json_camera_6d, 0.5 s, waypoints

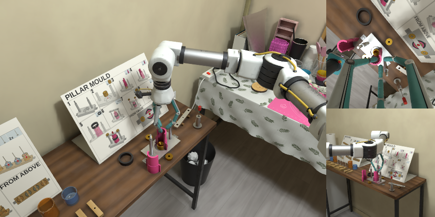R -1 73 973, 1 75 66, 42 -60 68, 21, tips 0 -18 200, 15 8 199, -14 8 199. Base. Camera 798, 0 -76 -65
{"arm": {"position": [-0.001, 0.073, 0.973], "rotation": [-0.909, -0.269, 0.319, 0.417, -0.604, 0.679], "gripper": 0.021, "thumb": [0.000, -0.018, 0.200], "index": [0.015, 0.008, 0.199], "middle": [-0.014, 0.008, 0.199]}, "base": [0.000, 0.000, 0.000]}

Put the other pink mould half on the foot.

{"arm": {"position": [-0.009, 0.064, 0.928], "rotation": [-0.472, -0.734, 0.489, 0.856, -0.249, 0.453], "gripper": 0.022, "thumb": [0.000, -0.017, 0.200], "index": [0.015, 0.009, 0.199], "middle": [-0.015, 0.009, 0.199]}, "base": [0.000, 0.000, 0.000]}
